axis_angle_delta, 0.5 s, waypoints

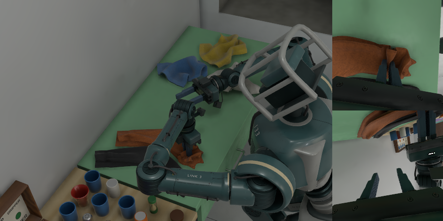R 453 -94 917, 54 84 -2, -84 54 3, 45. L 383 28 797, 0 0 -100, -88 47 0, 7. Base. Camera -221 1115 2174, 38 -62 -68, -89 -46 -8

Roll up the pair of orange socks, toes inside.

right position: -0.3 0.4 0.1; rotation: 0.56 0.83 0.01 16.1
left position: 0.0 0.0 -0.2; rotation: 0.53 0.82 0.22 0.1; gripper: 0.6
